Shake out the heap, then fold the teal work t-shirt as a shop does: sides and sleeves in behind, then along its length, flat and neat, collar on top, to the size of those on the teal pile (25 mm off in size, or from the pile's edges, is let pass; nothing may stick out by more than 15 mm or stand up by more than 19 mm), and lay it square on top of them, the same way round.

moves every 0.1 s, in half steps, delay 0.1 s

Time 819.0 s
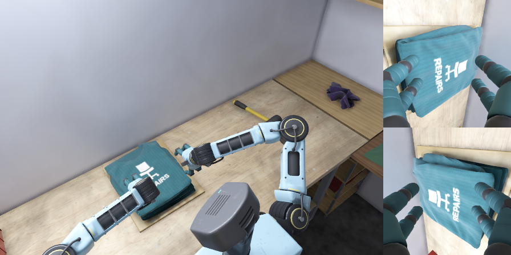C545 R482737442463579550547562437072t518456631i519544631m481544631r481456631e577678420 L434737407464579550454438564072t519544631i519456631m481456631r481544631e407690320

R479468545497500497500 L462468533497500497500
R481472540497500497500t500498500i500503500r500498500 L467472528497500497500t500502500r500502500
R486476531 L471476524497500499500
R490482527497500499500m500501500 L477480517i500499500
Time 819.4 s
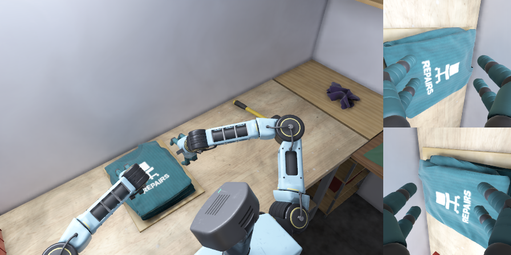C545 R478732451465581547548559435079t518453631i519547631m481547631r481453631e573677421 L428732414466581547452442566078t519547631i519453631m481453631r481547631e408690321

R493486519r500499500 L483486512499500498500r500501500
R494490511 L490490507
hold
hold
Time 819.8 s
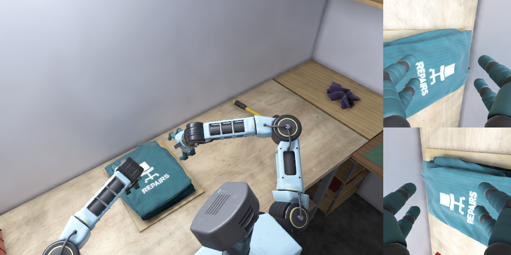C545 R476730455465582546549558434080t518452631i519548631m481548631r481452631e571678421 L424729416467582546452443566080t519548631i519452631m481452631r481548631e408689322

hold
hold
R501500497499502498500 L502502499498500501500
R500502496m500499500r500501500 L504504500497500499500t500499500r500499500
R497508493496500495500t500504500i500494500m500494500r500507500 L507508501495500498500t500496500i500506500m500506500r500494500
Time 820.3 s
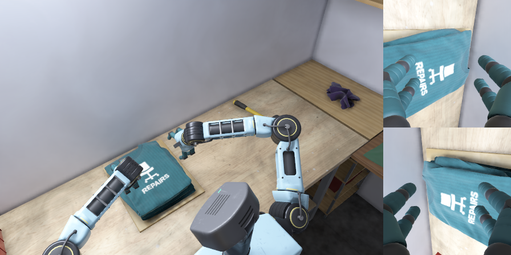C545 R476729455466582546548557434080t518452631i519548631m481548631r481452631e571678421 L424729417467582546452443567080t519548631i519452631m481452631r481548631e408689322

R494514492493500494500i500496500m500497500r500504500 L510512502493498494500i500503500m500503500r500496500
R492520488490500492500t500507500i500489500m500489500r500511500 L515520504490498493500t500493500i500510500m500510500r500490500
R491524484487500491500t500503500i500497500m500497500r500502500 L518526505489500490500t500497500i500503500m500503500r500497500
R490530483486500489500t500506500i500491500m500491500r500509500 L519530507487500491500t500494500i500509500m500509500r500491500
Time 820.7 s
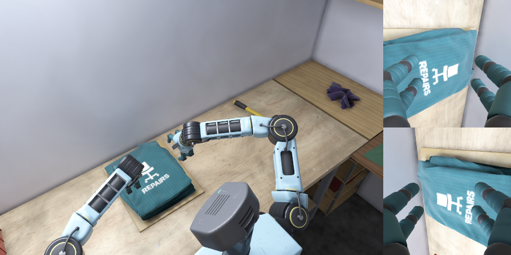C545 R475732454469585542550553432068t518457631i519542631m481541631r481459631e569678421 L426732417469585542450448569068t519542631i519458631m481458632r481542631e409690325

R488532483486500489500t500503500i500499500m500499500r500501500 L518532505486500489500t500497500i500502500m500502500r500499500
R488534483486500489500t500504499i500493499m500493499r500507499 L518534505484500490500t500495499i500507499m500507499r500493499
R490534483486500489500t500503500i500499500m500499500r500501500e463508501 L518536505486500489500t500497500i500502500m500501500r500499500
R491536484484500490500t500504499i500494499m500494499r500507499 L518536505486500489500t500496500i500507499m500507499r500493499
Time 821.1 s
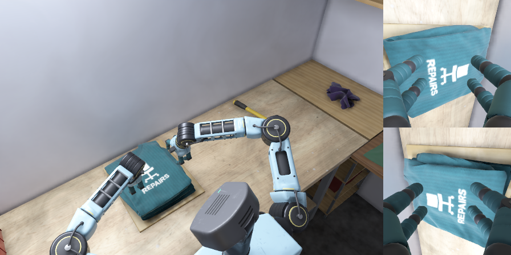C545 R473738451475590535553543427059t518462631i519537631m481536631r481464631e563679422 L429738419474590535447457573058t519538631i519463631m481464631r481537631e411692329

R492536486484500490500t500501500i500499500m500499500r500501500 L518538505486500489500t500499500i500501500m500501500r500499500
R492538486483500488500t500504500i500493500m500493500r500507500 L515536504484500490500t500496500i500506500m500507500r500494500
R494538487485500487500t500504500i500497500m500498500r500502500 L513538505483500488500t500496500i500502500m500502500r500498500
R494540487485500487500t500506500i500491499m500491499r500509499 L512540503483500488500t500494500i500508499m500508499r500492499
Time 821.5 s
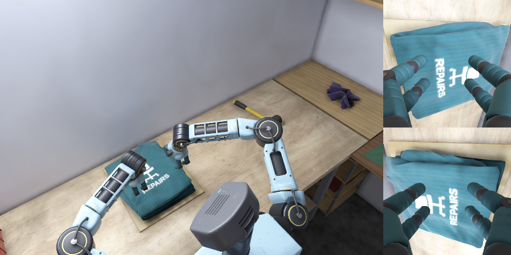C545 R472744449481594527556533424051t518465631i519533631m481532631r481468631e558681423 L431744420480594526444467576050t519534631i519468631m481468631r481532631e413694333

R494540487486500489500i500497500m500498500r500502500 L512540501486500489500i500503500m500502500r500497500
R494540487484500490500t500504500i500493499m500493499r500507499 L512540501486500489500t500496499i500507499m500507499r500493499
R495540489486500489500t500509498i500487497m500487497r500513497 L510540502486500489500t500491498i500513497m500514497r500487497
R496542491486500489500t500502500i500498500m500498500r500502500 L509542500486500489500t500498500i500503500m500503500r500498500
